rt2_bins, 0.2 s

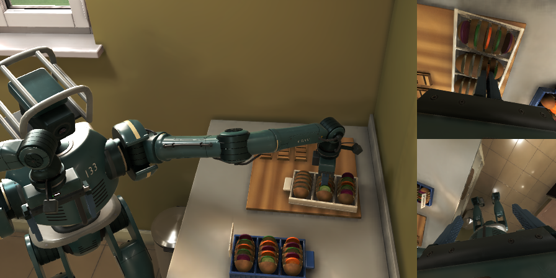R 347 -57 377, 0 0 -100, 0 -100 0, 110. L 336 716 79, -2 1 -100, 71 -70 -1, 4. Base. Camera 1137 -95 1136, -70 36 -62, 50 86 -7

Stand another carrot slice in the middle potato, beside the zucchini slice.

0 128 128 128 128 128 128 0 128 128 128 128 128 128 223 128 128 128
